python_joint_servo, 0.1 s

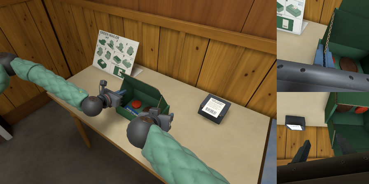R joints 126 52 -119 132 -133 61 74, 733 -172 188, 82 12 -56, -27 95 -19, 70. L joints 99 42 -103 126 18 -81 98, 795 92 123, 95 1 -32, 2 -100 2, 2. Torso joints 460. Base. Camera 360 -347 697, 57 45 -69, 60 -80 -2
right.servo_j([2.202, 0.910, -2.085, 2.302, -2.317, 1.059, 1.296])
right.gripper.move(0.070)
left.servo_j([1.723, 0.729, -1.796, 2.192, 0.322, -1.414, 1.716])
left.gripper.move(0.002)
torso.move(0.460)
base.move(0.000, 0.000, 0.000)

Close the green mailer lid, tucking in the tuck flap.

right.servo_j([2.306, 0.927, -2.128, 2.224, -2.007, 0.942, 0.893])
left.servo_j([1.722, 0.729, -1.795, 2.190, 0.320, -1.412, 1.718])
left.gripper.move(0.000)
